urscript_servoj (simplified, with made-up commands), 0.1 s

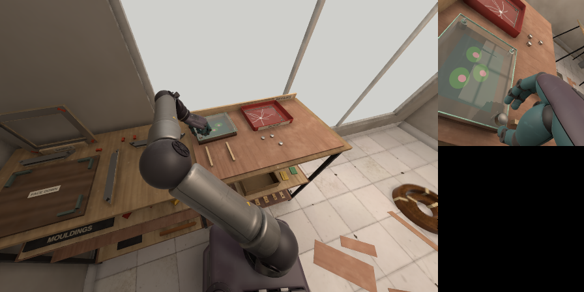R joints -63 52 -54 68 4 86 104, 542 220 83, 0 0 -100, 9 -100 0, 34, tips 14 23 124, 24 72 125, 7 71 125, -10 41 61, -22 40 56. Torso joints 589. Base. Camera 19 152 609, 64 -3 -77, -5 -100 0
servoj([-1.1079, 0.9053, -0.9360, 1.1799, 0.0634, 1.5091, 1.8152])
rq_move(164)
set_thumb([0.014, 0.023, 0.124])
set_index([0.024, 0.072, 0.125])
set_middle([0.007, 0.071, 0.125])
set_ring([-0.010, 0.041, 0.061])
set_little([-0.022, 0.040, 0.056])
set_torso([0.589])
set_base([0.000, 0.000, 0.0000])

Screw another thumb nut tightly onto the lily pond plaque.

servoj([-1.1563, 0.7391, -0.9545, 1.4026, -0.0689, 1.2398, 1.5681])
rq_move(167)
set_thumb([0.014, 0.022, 0.124])
set_index([0.023, 0.071, 0.125])
set_ring([-0.010, 0.041, 0.063])
set_little([-0.022, 0.040, 0.058])
set_base([0.000, 0.000, 0.0004])
